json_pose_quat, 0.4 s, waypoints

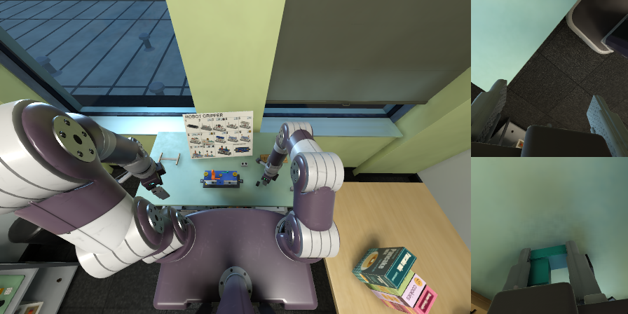R 396 -187 39, 0 1 -100, -82 58 0, 37. L 243 286 348, 0 0 -100, -87 -49 0, 94. Base. Head 0 58. Camera 12 0 915, 53 0 -85, 0 -100 0
{"right": {"position": [0.396, -0.187, 0.039], "rotation": [0.003, -0.461, 0.888, 0.002], "gripper": 0.037}, "left": {"position": [0.243, 0.286, 0.348], "rotation": [0.001, -0.864, 0.503, 0.002], "gripper": 0.094}, "base": [0.000, 0.000, 0.000], "head": [0.001, 1.007]}

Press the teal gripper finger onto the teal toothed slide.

{"right": {"position": [0.399, -0.153, 0.088], "rotation": [0.000, -0.682, 0.731, 0.004], "gripper": 0.027}}
